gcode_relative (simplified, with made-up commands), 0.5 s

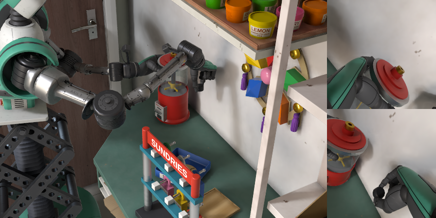R 616 -213 240, 2 1 -100, 76 65 2, 14, tips 15 26 124, 15 64 126, 7 45 63, -11 43 56, -22 42 51. L 566 -39 229, 85 -51 -15, -52 -86 -2, 96, tips 13 14 122, 20 -111 120, 3 -110 124, -13 -110 120, -29 -104 102. Base. Camera 72 -1568 1147, 24 79 -57, 96 -29 0

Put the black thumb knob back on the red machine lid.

T1 G91 G1 X-9.9 Y35.1 Z53.4 A-0.5 B-0.1 C19.7 S0.0
T2 G91 G1 X0.0 Y0.0 Z0.0 A0.0 B0.0 C0.0 S94.6
T2 M100 (thumb) 1.7 0.2 -0.1
